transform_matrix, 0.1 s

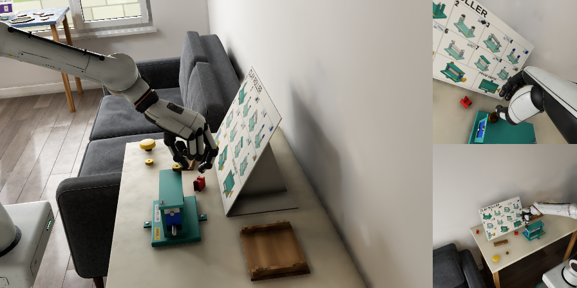R 605 50 135, 4 -1 -100, 96 -27 4, 26, tips 26 46 176, 34 93 178, 9 93 178, -14 57 94, -30 55 84. Base. Camera 596 -1030 730, 6 89 -45, 99 -11 -8
matrix: 0.266 0.963 0.043 0.605 0.964 -0.266 -0.011 0.050 0.000 0.045 -0.999 0.135; gripper: 0.026; thumb: 0.026 0.046 0.176; index: 0.034 0.093 0.178; middle: 0.009 0.093 0.178; ring: -0.014 0.057 0.094; little: -0.030 0.055 0.084
base: 0.000 0.000 0.000

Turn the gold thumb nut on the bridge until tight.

matrix: 0.263 0.964 0.046 0.582 0.965 -0.263 -0.013 0.047 -0.001 0.048 -0.999 0.134; gripper: 0.030; thumb: 0.018 0.042 0.176; ring: -0.014 0.057 0.093
